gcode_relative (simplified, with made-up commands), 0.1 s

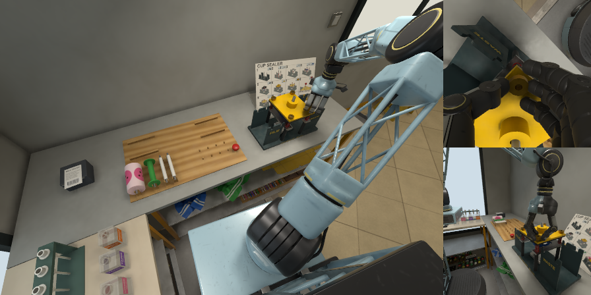R 574 -531 227, -2 3 -100, -69 72 4, 23, tips 0 -22 176, 30 15 176, 0 24 178, -30 16 176. Base. Head -19 53. Camera 10 179 889, 57 -20 -80, -33 -94 0

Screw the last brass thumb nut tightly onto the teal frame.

G91 G1 X-0.4 Y1.0 Z-0.6 A-0.8 B-0.8 C0.0 S8.5
